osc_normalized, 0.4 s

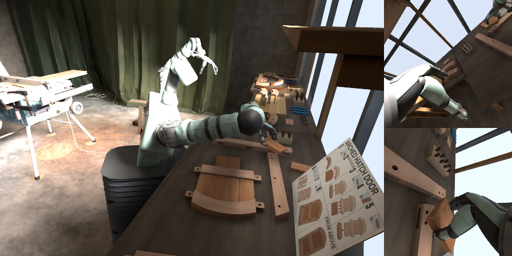R 597 -149 110, 16 -40 -90, 93 36 1, 54, tips 12 4 105, 17 70 105, 4 71 105. L 398 390 347, 0 0 -100, -96 29 0, 81, tips 13 10 103, 18 -89 104, 3 -90 105. Base. Camera 44 -1037 641, 16 89 -43, 99 -17 1

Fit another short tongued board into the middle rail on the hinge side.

[-0.398, 0.082, -0.187, -0.005, 0.009, -0.754, 0.04, 0.000, 0.000, 0.000, 0.000, 0.000, 0.000, 0.000, 0.000, 0.000, -0.003, 0.003, 0.000, 0.000, 0.000, 0.000, -1.00, 0.000, 0.000, 0.000, 0.000, 0.000, 0.000, 0.000, 0.000, 0.000, 0.000, 0.000, 0.000]
